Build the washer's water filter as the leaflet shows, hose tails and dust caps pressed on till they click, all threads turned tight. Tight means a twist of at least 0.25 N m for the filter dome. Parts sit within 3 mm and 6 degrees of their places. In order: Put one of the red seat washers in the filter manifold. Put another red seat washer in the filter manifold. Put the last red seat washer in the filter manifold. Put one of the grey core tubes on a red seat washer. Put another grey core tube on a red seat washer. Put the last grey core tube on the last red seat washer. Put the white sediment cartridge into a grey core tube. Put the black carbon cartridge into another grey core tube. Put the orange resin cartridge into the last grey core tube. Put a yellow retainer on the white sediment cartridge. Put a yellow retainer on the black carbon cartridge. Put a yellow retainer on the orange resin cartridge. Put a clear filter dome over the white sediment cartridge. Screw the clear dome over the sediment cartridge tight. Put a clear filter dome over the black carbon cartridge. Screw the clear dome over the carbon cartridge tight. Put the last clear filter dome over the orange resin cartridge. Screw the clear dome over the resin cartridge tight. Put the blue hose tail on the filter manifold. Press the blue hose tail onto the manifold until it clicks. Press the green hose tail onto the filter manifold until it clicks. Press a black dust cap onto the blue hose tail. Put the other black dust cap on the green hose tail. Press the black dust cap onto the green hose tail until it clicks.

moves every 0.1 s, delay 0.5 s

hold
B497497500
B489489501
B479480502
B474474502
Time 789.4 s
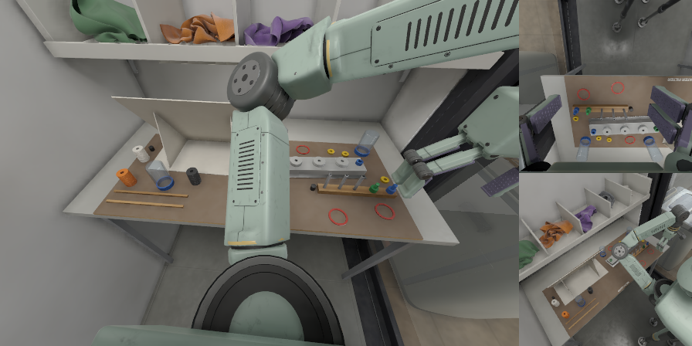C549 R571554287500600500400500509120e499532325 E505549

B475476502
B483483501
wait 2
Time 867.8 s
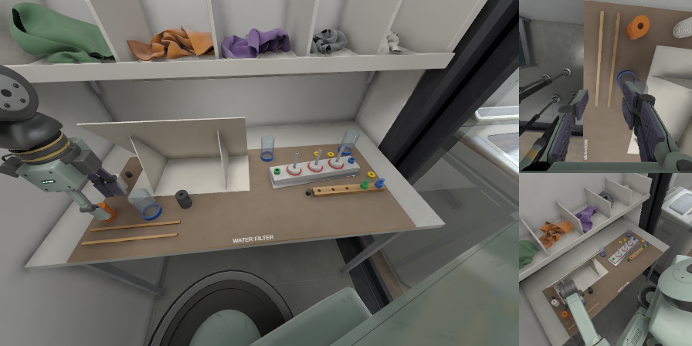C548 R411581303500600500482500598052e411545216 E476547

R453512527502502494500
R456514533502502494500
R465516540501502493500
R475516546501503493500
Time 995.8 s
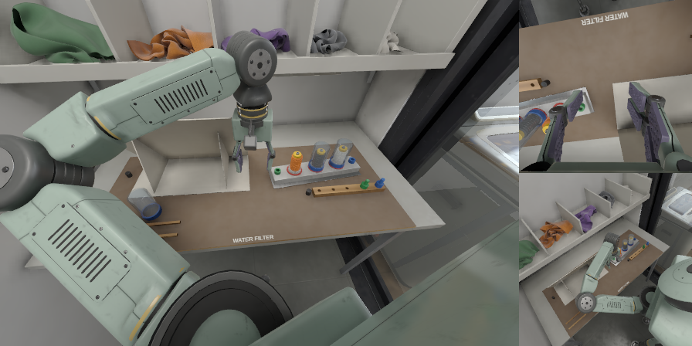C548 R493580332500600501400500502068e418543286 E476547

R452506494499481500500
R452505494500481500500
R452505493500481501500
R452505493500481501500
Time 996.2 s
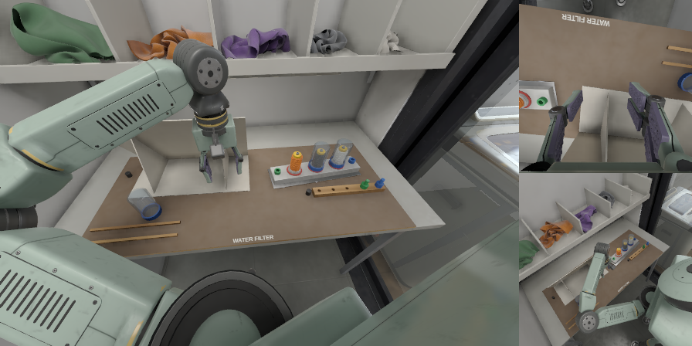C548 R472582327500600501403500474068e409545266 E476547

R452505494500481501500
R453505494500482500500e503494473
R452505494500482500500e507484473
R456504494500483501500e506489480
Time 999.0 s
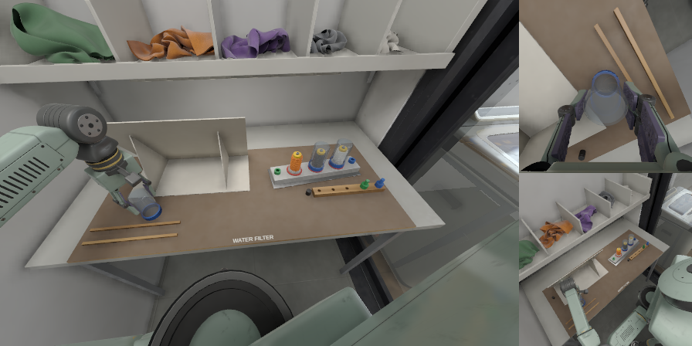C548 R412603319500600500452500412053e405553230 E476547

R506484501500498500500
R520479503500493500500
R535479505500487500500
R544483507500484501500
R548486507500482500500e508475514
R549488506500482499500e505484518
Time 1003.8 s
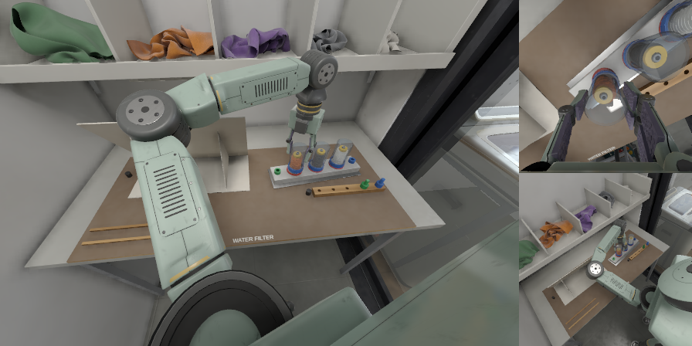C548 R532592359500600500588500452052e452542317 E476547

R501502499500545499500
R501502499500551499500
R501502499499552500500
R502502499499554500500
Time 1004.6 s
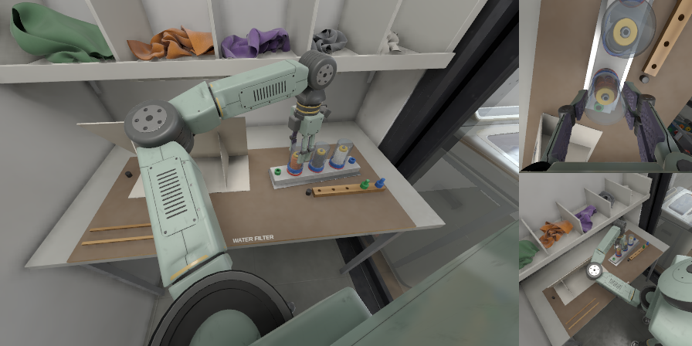C548 R531592359500600501535501406052e452547319 E476547

R501501498499553500500e500497499
R501501498499554500500
R501501498499553500500e502503502
R501501498499553500500e501496499
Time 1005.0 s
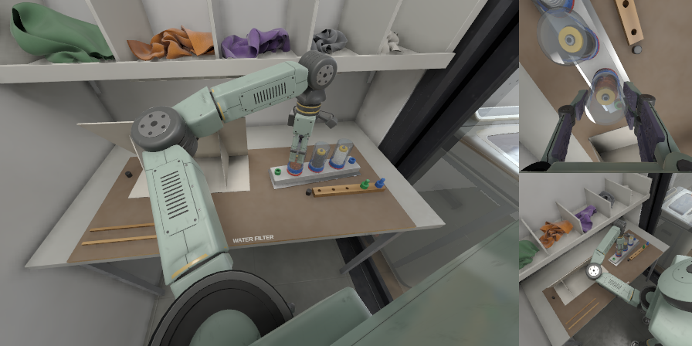C548 R531592359500600501460501408052e452550321 E476547

R501501498499552501500
R501501498500552501500
R501501498500554501500e501498500
R500501499500553501500e501495499
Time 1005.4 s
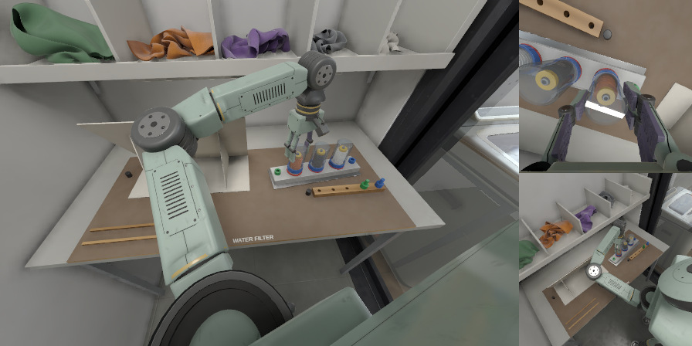C548 R531592359500600501407500463052e452551321 E476547

R500501499500550501500
R500501499500531501500
R500500499500511501500
hold
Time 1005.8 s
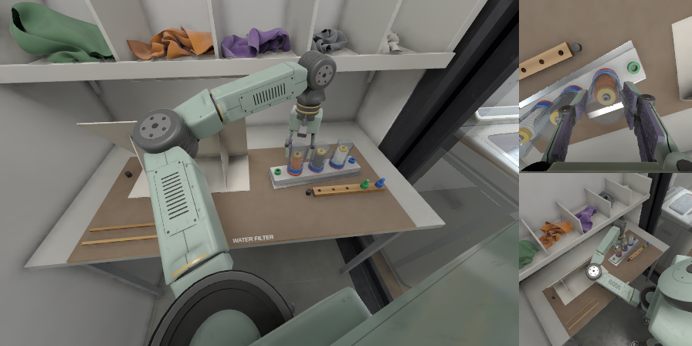C548 R531592359501600500407500538052e452552321 E476547

R500500499500501501500
hold
R500501499500500501510
hold
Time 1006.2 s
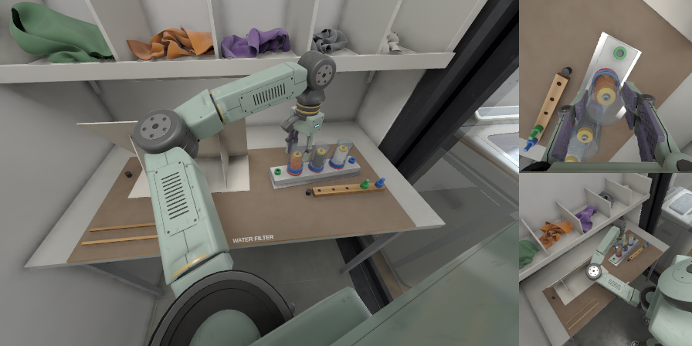C548 R531592359501600500442500581052e452552321 E476547

R500500499500495501500
R500499500500477500500
R500499500500457500500
R500500500500447500500
R500500500500446500500
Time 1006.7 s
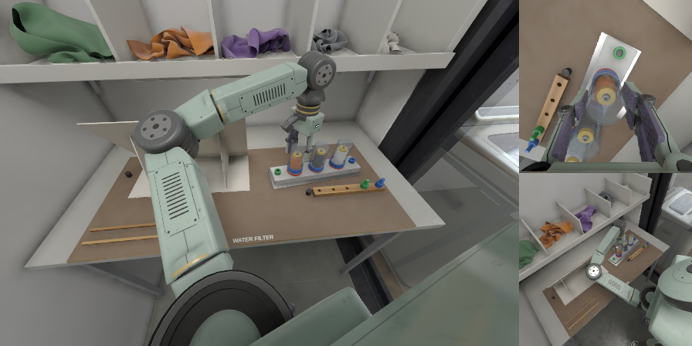C548 R531592359500600500442500582055e452552321 E476547

R500500500500446500500
R500500500500445500500e501482493
R500500500500445500500
R500500500500446500500e500495498
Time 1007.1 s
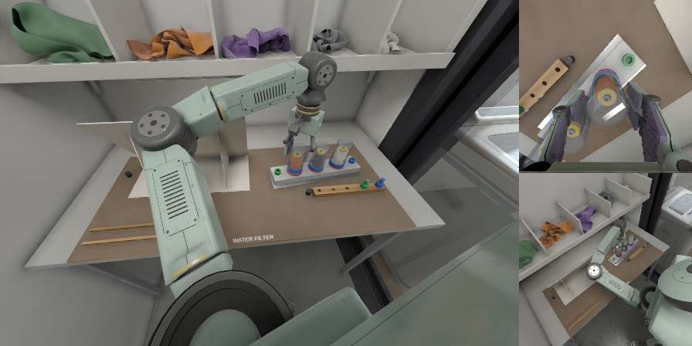C548 R531592359500600500413500550062e452550321 E476547

R500500500500446500500
R500500500500447500500e500502501
R500500500500447500500e499504501
R500500500500446500500e500500500
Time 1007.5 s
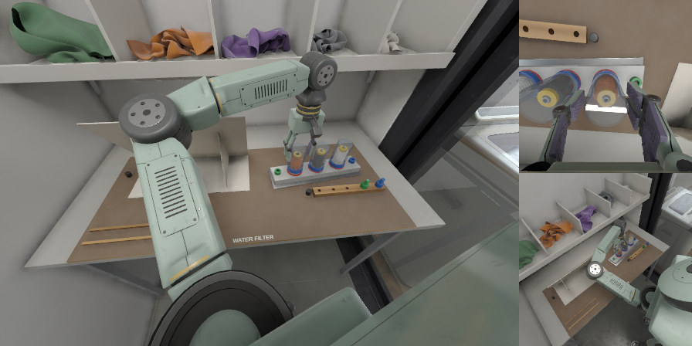C548 R532592359500600500404500472062e452543318 E476547

R500500500500445500500e499501500
R500500500500445500500
R500501500500446500500e499503501
R500500500500446500500e500502501
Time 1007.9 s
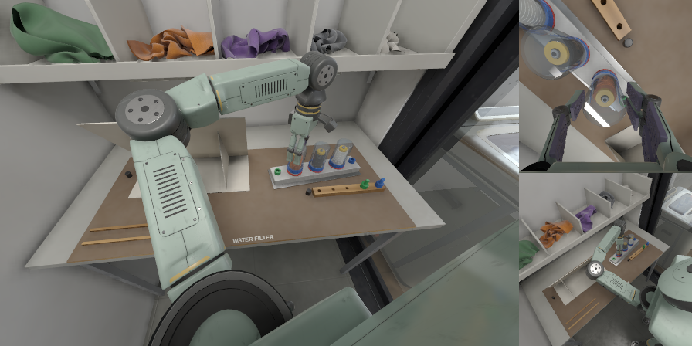C548 R531592359500600500453500411062e452541317 E476547

R500500500500447500500e500497499
R500499500500445500500e500499500
R500500500500446500500
R500501500500447500500e500503501
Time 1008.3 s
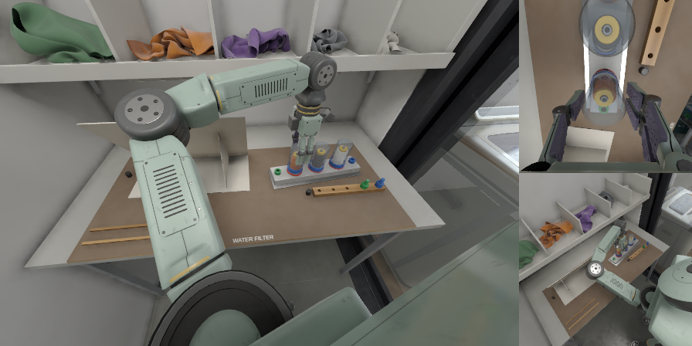C548 R531592359500600500533500406062e452541317 E476547

R500500500500446501500e501502501
R500500500500445500500e500502501
R500499500500446500500e500500500
R500500500500445500500e500499499
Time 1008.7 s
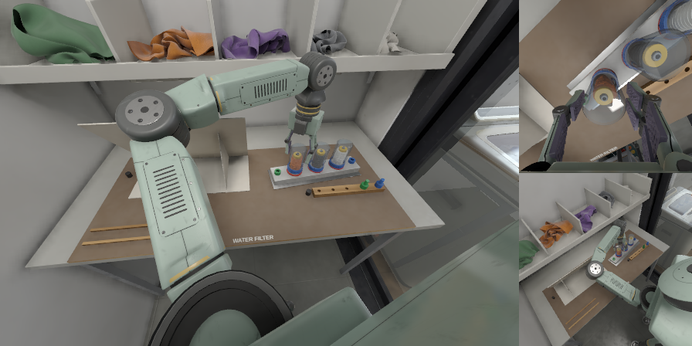C548 R532593359500600500591500458062e452542317 E476547

R500500500500446500500e500502501
R500500500500449500485
R500500500500467500500
R500500500500484500500
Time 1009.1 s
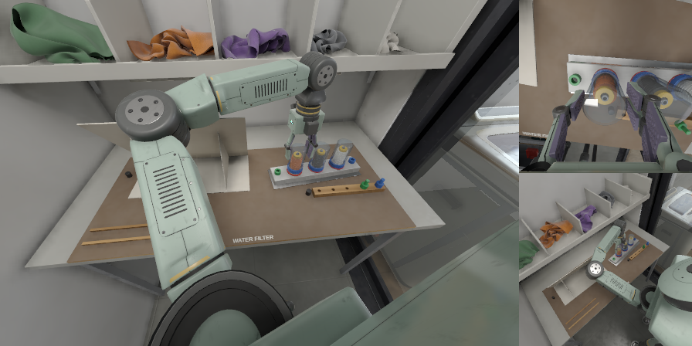C548 R531593359500600500593500537062e452541317 E476547

hold
R500500500500499500500
hold
R500500500500500500494
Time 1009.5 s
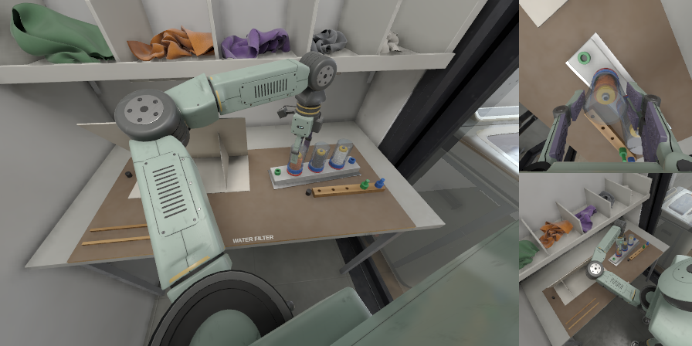C548 R532593359500600500543500590059e452541317 E476547

R500500500500501500500
R500502500500507500500
R500503500500517500500
R500504500500532500500e499514506
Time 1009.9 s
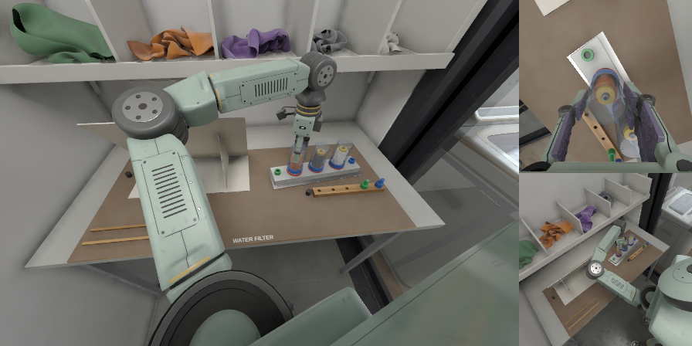C548 R532593359500600500536500593052e452540316 E476547

R500504500500546500500e499518507
R500504500500553500500e499519507
R500504500500554500500
R500504500500555500500
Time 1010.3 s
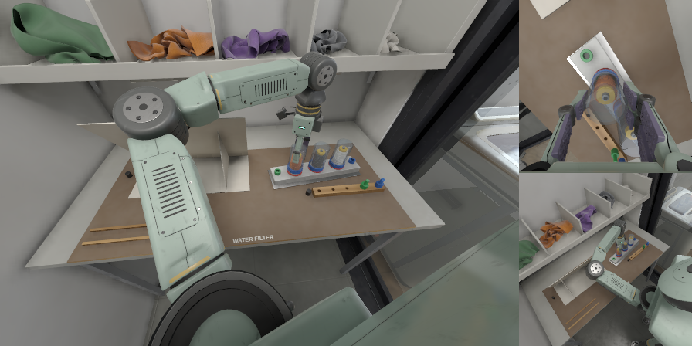C548 R532593359500600500543500590052e452540317 E476547

R501503500500555500500
R501503500500555500500
R501503500500554500500e501501501
R501503500500555500500
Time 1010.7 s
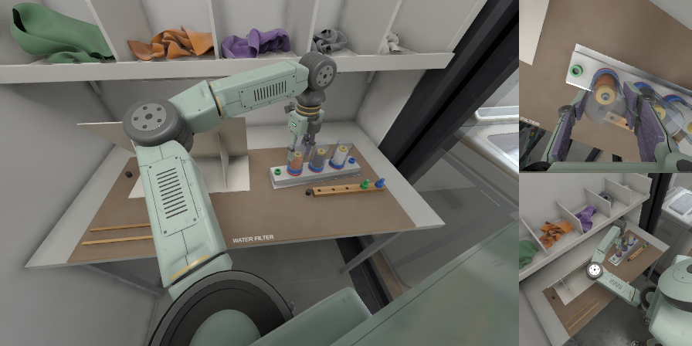C547 R531593359500600500589500545052e452546319 E476547

R501503500500555500500e500503501
R502503500500554500500e502497500
R502503500500555500500
R502503500500554500500e501504502
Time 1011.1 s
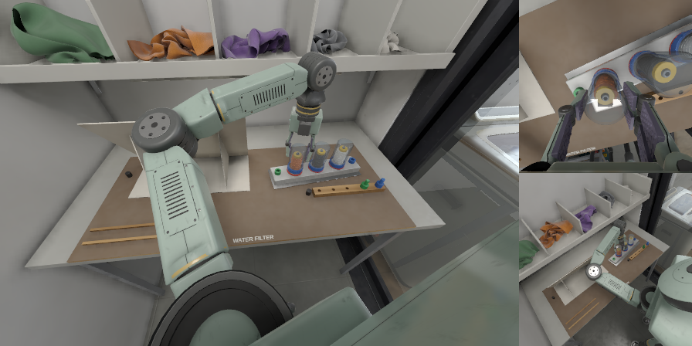C548 R531593359500600500595500468052e452551321 E476547

R502503499500554500500e500497499
R502503499500554500500
R502503499500555500500e501505502
R502502499500555500500e500497499
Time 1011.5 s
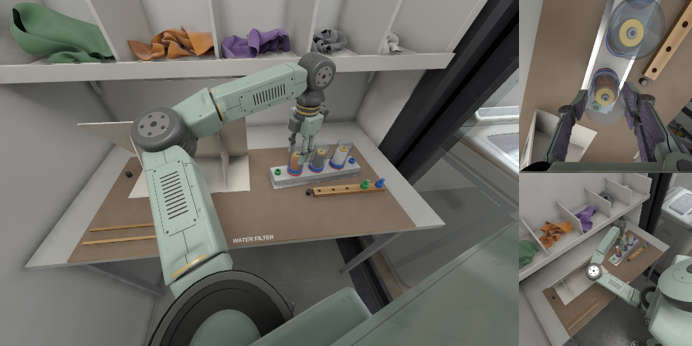C548 R531593359500600500543500410052e452551321 E476547

R502502498500555500500
R502502498500555500500e500504501
R502502498500554500500e500497499
R502502498500553500500
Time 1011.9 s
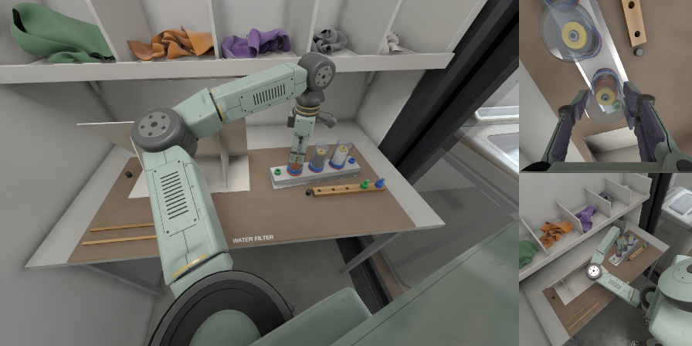C548 R531593359500600500467500406052e452551321 E476547

R501502498500553500500e501504502
R501502498499555500500e500497499
R501502498499556500500
R500502498499555500500
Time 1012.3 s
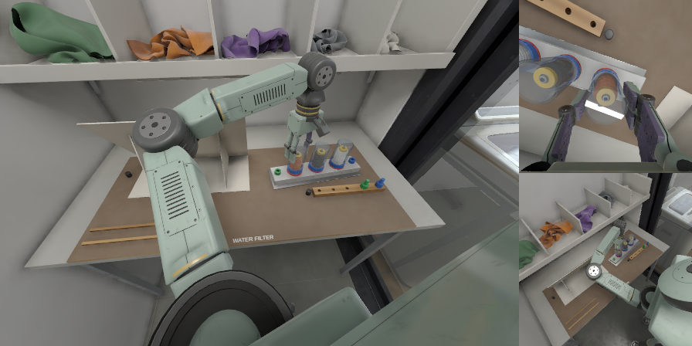C548 R531593359500600500409500459052e452551321 E476547

R500502498499551500500
R500501499499533500500
hold
hold
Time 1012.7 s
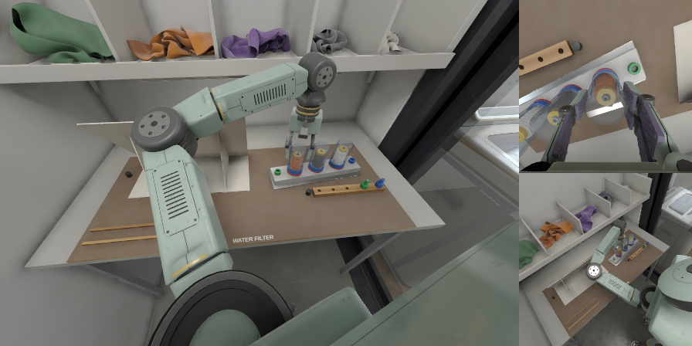C548 R531593359500600500406500535052e452550321 E476547

hold
R500501499500500500510
R500501499500496500500
R500501499499477500500
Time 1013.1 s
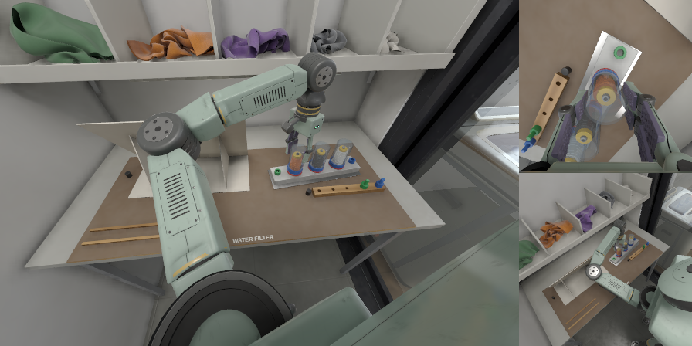C548 R532593359500600500441500581052e452554322 E476547

R500500500499458500500
R500500500500448500500
R500500500500447500500
R499500500500447500500
R500500501500446500500e500482493
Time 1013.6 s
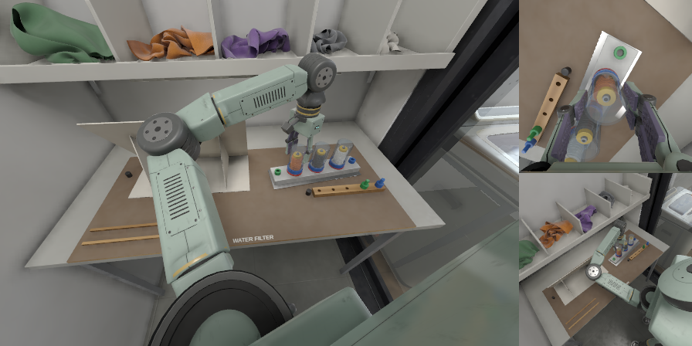C548 R532593359500600500439500580057e452554322 E476547

R500500500500448500500
R500499500500447500500
R500500500500447500500e500494498
R500500500500447500500e500500500
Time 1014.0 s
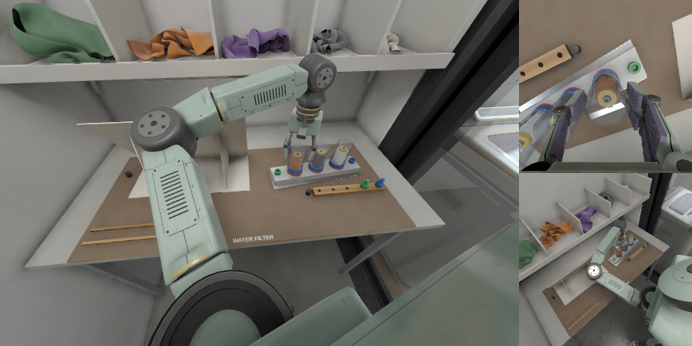C548 R532593359500600500403500522062e452549320 E476547

R500501500500447500500e500500500
R500500500500447500500e499503501
R500500500500446500500
R500500500500446500500e500499499
